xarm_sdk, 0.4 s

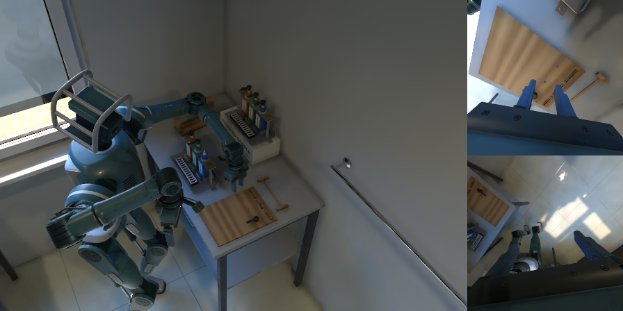R 362 -316 518, 0 0 -100, 0 -100 0, 110. L 508 183 134, 9 -7 -99, 56 83 -1, 37. Base. Camera 612 -1075 1640, -7 69 -72, 99 11 1
right.set_servo_cartesian([361.5, -316.5, 517.7, 180.0, -0.1, 0.0])
right.set_gripper_position(850)
left.set_servo_cartesian([507.6, 182.9, 134.5, -179.6, 6.2, 146.0])
left.set_gripper_position(284)
base.move(0.0, 0.0, 0.0)

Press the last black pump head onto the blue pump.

right.set_servo_cartesian([361.6, -316.6, 517.6, 180.0, 0.0, 0.0])
left.set_servo_cartesian([576.6, 118.0, 85.2, -180.0, 9.1, 183.0])
